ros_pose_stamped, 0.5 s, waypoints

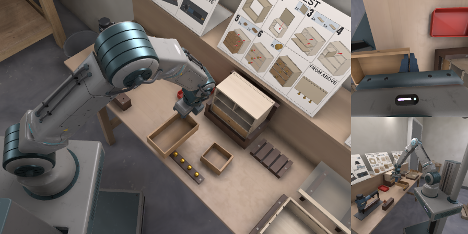R 318 -391 118, 11 13 -99, 72 -69 0, 3. Base. Camera -240 -341 1030, 51 -2 -86, 4 -100 4
pose: {position: {x: 0.3183, y: -0.3915, z: 0.1176}, orientation: {x: -0.916, y: -0.393, z: -0.078, w: 0.036}}
gripper: {position: 0.0029}
base: {forward: 0.0000, left: 0.0000, turn_left: 0.000}

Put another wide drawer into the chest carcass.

pose: {position: {x: 0.3196, y: -0.4264, z: 0.1276}, orientation: {x: -0.673, y: -0.735, z: -0.057, w: 0.063}}
gripper: {position: 0.0000}
base: {forward: 0.0001, left: -0.0001, turn_left: 0.000}
